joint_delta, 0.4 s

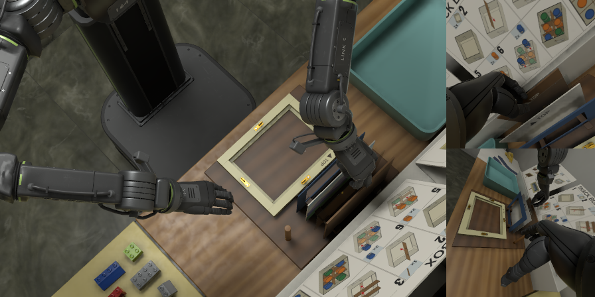R joints 102 62 -118 109 101 -35 -17, 498 -209 218, 0 0 -100, 57 82 0, 81, tips 13 -10 103, 18 89 104, 3 90 105, -11 90 102, -24 88 86. L joints 92 13 -114 68 62 -51 73, 664 42 186, 0 0 -100, -100 -1 0, 9, tips 13 -29 105, 20 -50 105, 5 -50 106, -8 -34 56, -18 -33 50. Torso joints 767. Base. Camera 860 -317 1457, -31 16 -94, 68 73 -10

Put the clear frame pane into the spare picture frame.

R487500508498493502501500 L469486481469484531509501t500501500i500500500m500500500r500500501l501500500 T505 B500500500
